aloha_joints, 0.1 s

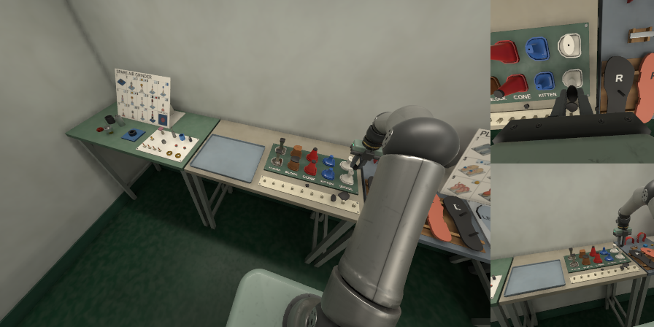R joints 7 46 -6 75 5 60 -14, 654 -120 114, -1 0 -100, -1 -100 0, 20. Torso joints 540. Base. Camera 7 176 707, 63 22 -75, 33 -94 0
[0.125, 0.795, -0.113, 1.312, 0.092, 1.046, -0.242, 0.18, 0.540, 0.000, 0.000, 0.000]

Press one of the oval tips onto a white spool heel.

[0.126, 0.816, -0.110, 1.323, 0.094, 1.010, -0.242, 0.00, 0.540, 0.000, 0.000, 0.000]
